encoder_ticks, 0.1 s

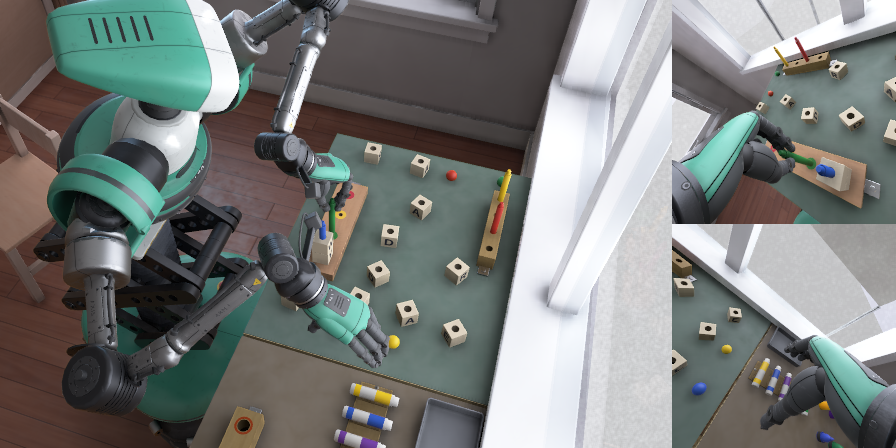R joints 81 63 -38 117 64 -92 40, 562 -267 175, 0 0 -100, 100 0 0, 96, tips 15 -12 123, 21 106 124, 4 106 125, -13 107 122, -28 104 102. L joints 150 17 -111 122 97 -94 140, 436 42 126, 0 0 -100, -69 -72 0, 7, tips 15 -33 124, 25 -53 126, 7 -56 126, -10 -40 66, -22 -39 60. Torso joints 105. Base. Camera 708 -805 1157, -19 60 -78, 95 31 1
2964,2769,1619,3378,2774,1001,2505,96,15,-12,123,21,106,124,4,106,125,-13,107,122,-28,104,102,3752,2246,780,3431,3153,978,3642,7,15,-33,124,25,-53,126,7,-56,126,-10,-40,66,-22,-39,60,105,0,0,2048

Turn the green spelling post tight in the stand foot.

2966,2768,1619,3378,2774,999,2506,96,15,-12,123,21,106,124,4,106,125,-13,107,122,-28,104,102,3766,2284,777,3479,3097,1026,3552,0,15,-38,123,23,-50,125,7,-54,124,-10,-40,66,-21,-39,60,104,0,0,2048
